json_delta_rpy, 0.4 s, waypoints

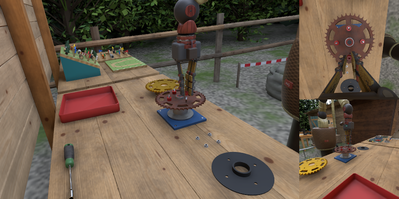R 662 165 144, 1 1 -100, -89 -45 -1, 16. Base. Camera 711 877 435, 12 -90 -41, -99 -9 -8

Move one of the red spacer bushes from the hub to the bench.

{"arm": {"position": {"x": 4.2, "y": 64.0, "z": 16.5}, "rotation": {"roll": -0.1, "pitch": 0.2, "yaw": 0.0}, "grip": 0.09}, "base": {"forward": -0.1, "left": 0.2, "turn_left": 0.0}}
